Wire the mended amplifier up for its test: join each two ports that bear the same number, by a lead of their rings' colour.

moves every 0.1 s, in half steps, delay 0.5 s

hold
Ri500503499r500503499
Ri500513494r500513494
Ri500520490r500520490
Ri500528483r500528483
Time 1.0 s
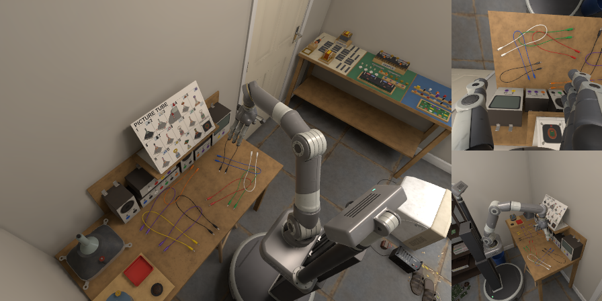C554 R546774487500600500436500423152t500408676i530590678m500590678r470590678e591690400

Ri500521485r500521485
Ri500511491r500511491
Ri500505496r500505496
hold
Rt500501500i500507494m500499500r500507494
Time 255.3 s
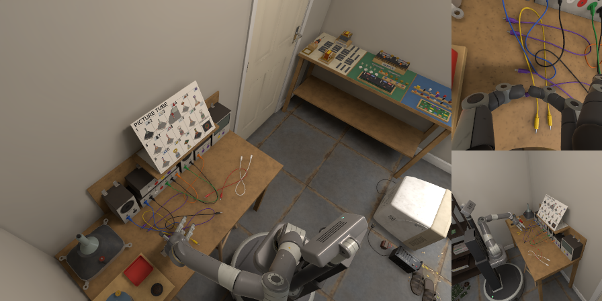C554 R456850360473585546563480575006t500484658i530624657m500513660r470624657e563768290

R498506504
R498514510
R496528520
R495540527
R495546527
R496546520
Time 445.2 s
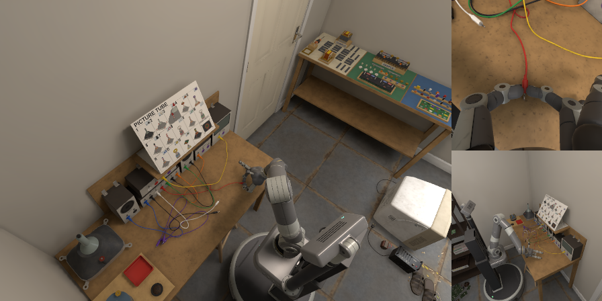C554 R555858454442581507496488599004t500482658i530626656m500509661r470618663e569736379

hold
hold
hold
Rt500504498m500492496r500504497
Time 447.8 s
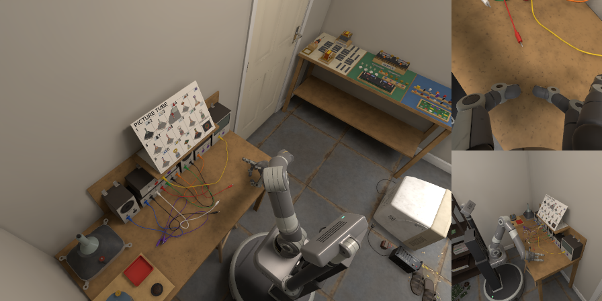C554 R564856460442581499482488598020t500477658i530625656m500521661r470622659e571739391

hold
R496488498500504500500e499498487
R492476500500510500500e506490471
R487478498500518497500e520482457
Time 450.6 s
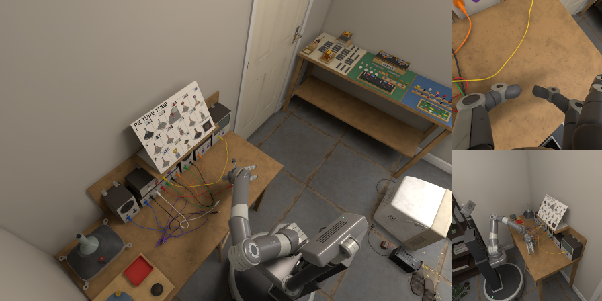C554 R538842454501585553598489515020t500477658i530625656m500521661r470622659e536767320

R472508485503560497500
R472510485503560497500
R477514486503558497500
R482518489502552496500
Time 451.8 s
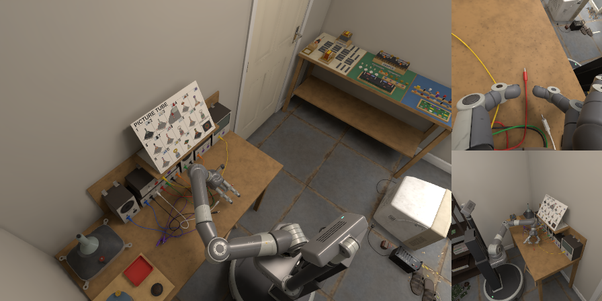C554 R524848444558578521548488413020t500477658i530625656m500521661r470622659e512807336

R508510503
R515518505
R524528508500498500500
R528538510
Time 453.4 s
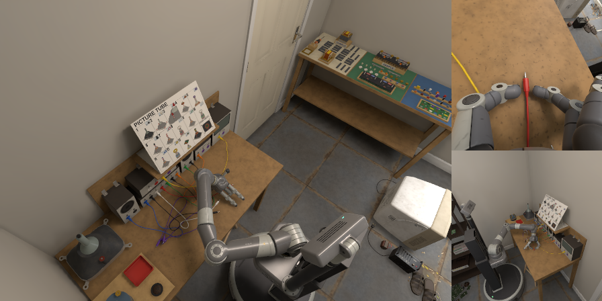C554 R532864447557579522549488414020t500477657i530625656m500521661r470622659e511817336

Rt500503501m500494500
Rt500503501m500494500r500503497
Rm500494500
Rt500503500m500499499
Rt500503498i500499501m500493495r500502498
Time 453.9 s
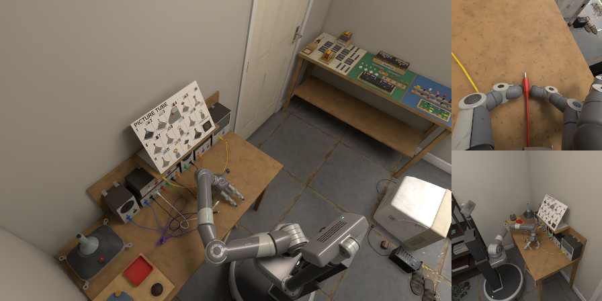C554 R532864447557579522549488414012t500480657i530625656m500516661r470622660e511817336

Rt500511493i500496504m500480486r500499500
Rt500518488i500492507m500469476r500496503
Rt500521486i500491508m500466473r500493505
Rt500522485i500492507m500465472r500492506
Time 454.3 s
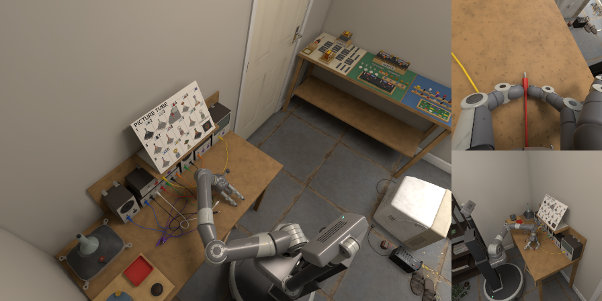C554 R532864447557579522549488414005t500482658i530625656m500511661r470621660e511817336

Rt500523484i500491507r500492506
Ri500493505r500493505
Rr500493505
Ri500511491r500509493
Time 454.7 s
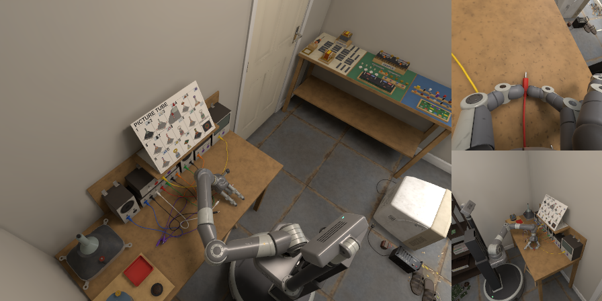C554 R532864447558579521549488414004t500483658i530620661m500510660r470618662e511817336

Rr500514488
Ri500513489r500514487
Ri500508493
Rr500499500
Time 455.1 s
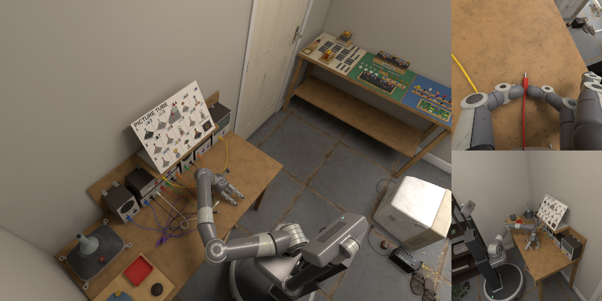C554 R532863447558579520549486414004t500483658i530610669m500510661r470614666e511816337

Rr500498502
hold
hold
hold
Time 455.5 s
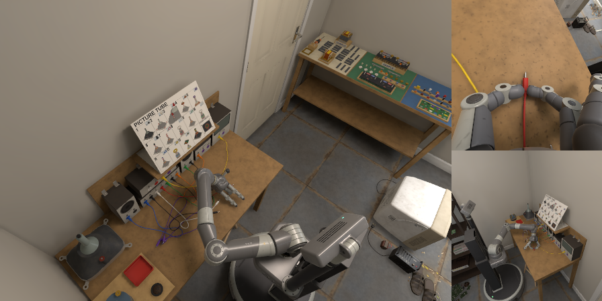C554 R532863447558579521549487414004t500483658i530622659m500510661r470625657e511817336

hold
R500494500
R500480500
R497454494499496499500
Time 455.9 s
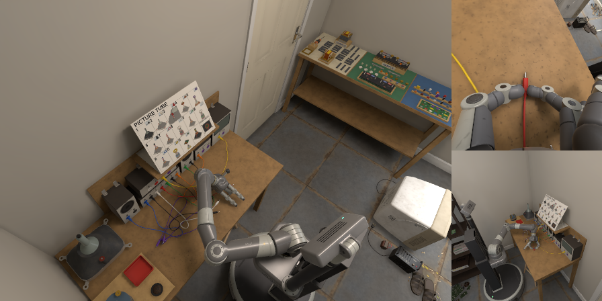C554 R532863447557579521549488414004t500483658i530626656m500510661r470622660e511817336

R491436484499488499500
R482432465496478496500
R472438449492470494500
R464446440490466493500
R463452436491464490500
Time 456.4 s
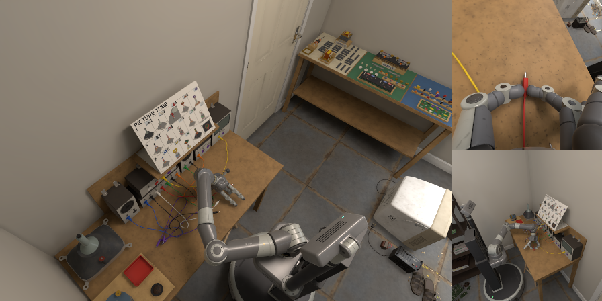C554 R532862447557579521549488414004t500483658i530626656m500510661r470622659e511816336

R463454433492462488500
R463456433492464488500
R462456435492464488500
R460454436492464488500
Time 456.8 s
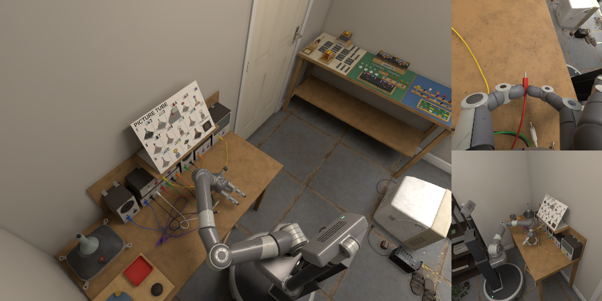C554 R528848440555578528562483423004t500483658i530626656m500510661r470622659e515806326

R457454439493466490500
R448458447496470493500
R434464460497478494500
R420472475499482496500
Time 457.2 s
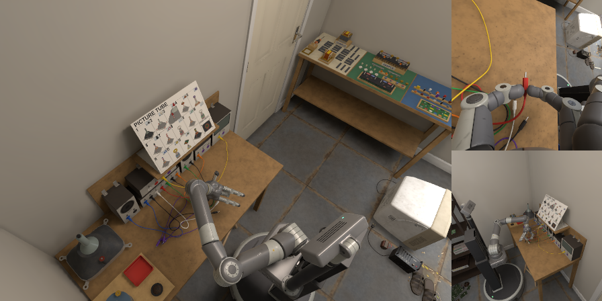C554 R520837426552576538579474445004t500483658i530626656m500510661r470622659e525798310

R415488494497476494500
R416502503498468491500
R417510513499462493500
R419516518499456493500
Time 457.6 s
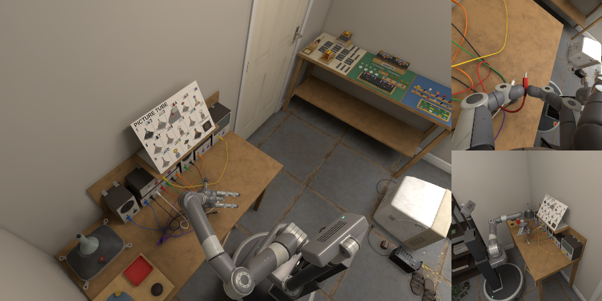C554 R510827413546574548588465469003t500483658i530626656m500510661r470622659e535791300

R421518518499454490500
R423516519502456490500
R421516521502456490500
R420516519503454489500
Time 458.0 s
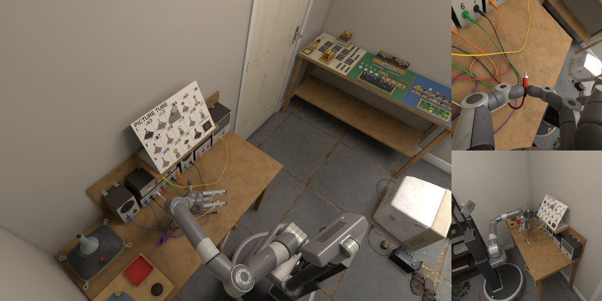C554 R494823409542573554590461483003t500483658i530626656m500510661r470622659e533789302

R419514518505454490500
R421512518506456492500
R421508521506456492500
R423508522507456493500
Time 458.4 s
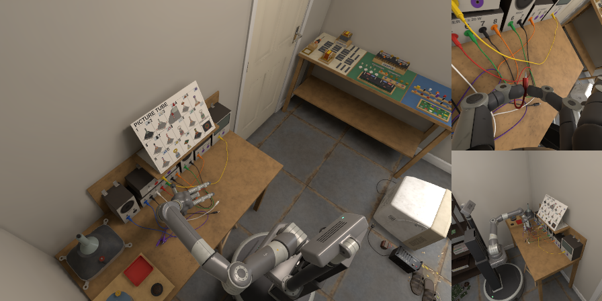C554 R474827413526570566587452516003t500483658i530626656m500510661r470622659e531790305

R429510527506462495500
R439510531504470499500
R456508529503482500500
R476508522501492501500
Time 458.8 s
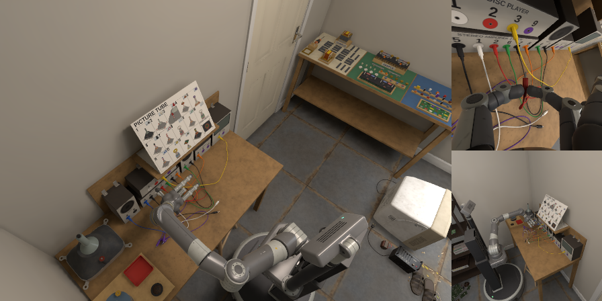C554 R458829417511567573574445538003t500483658i530626656m500510661r470622659e529790308

R491504514
hold
hold
hold
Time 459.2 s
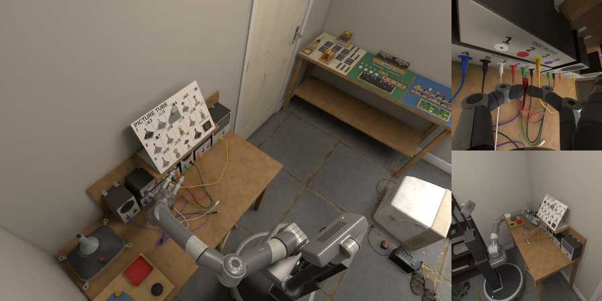C554 R441831421493563577557439555003t500483658i530626656m500510661r470622659e526789313

R497500506499498499500
R493500510499496499500
R491500511499496499500
R491498508499496499500
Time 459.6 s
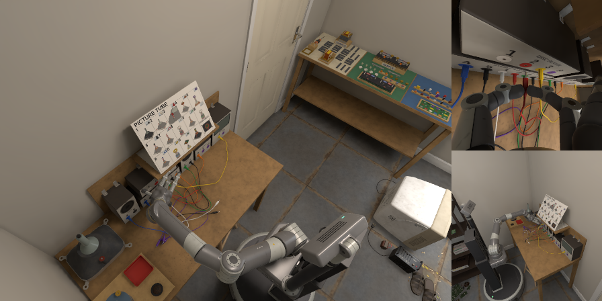C554 R436832425489563577554438558003t500483658i530626656m500510661r470622659e525790315

R491498508499498499500
R493498507
R493500507
R494500505
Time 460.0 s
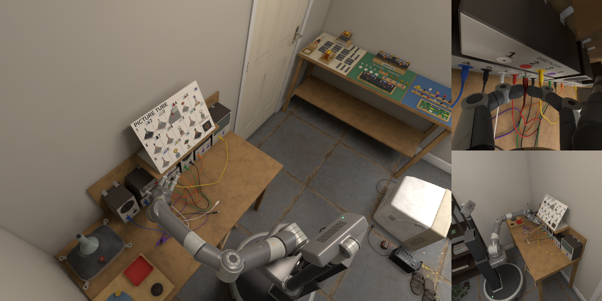C554 R436832426488563577553438559003t500483658i530626656m500510661r470622659e524789316

hold
hold
R496500504
R493500507
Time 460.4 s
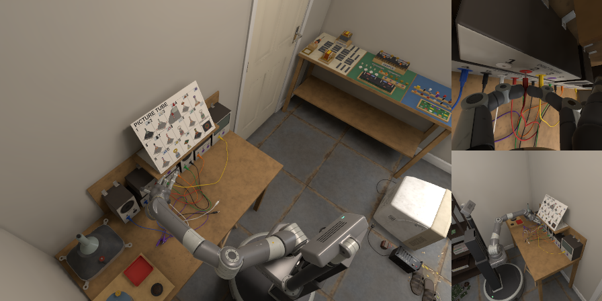C554 R433832428488564576551438560003t500483658i530626656m500510661r470622659e523789319

R491500508
R493500507
hold
hold
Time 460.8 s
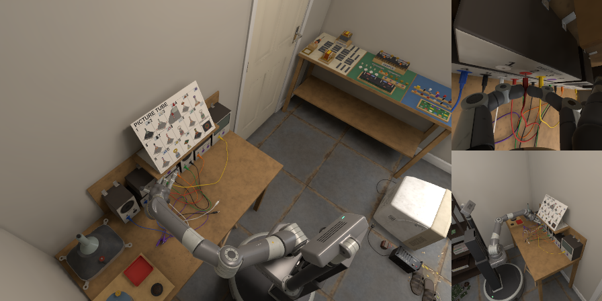C554 R433832428488564576551438560004t500483658i530626656m500510661r470622659e523789320

R495500507
R494500508
R494498508
R493498510
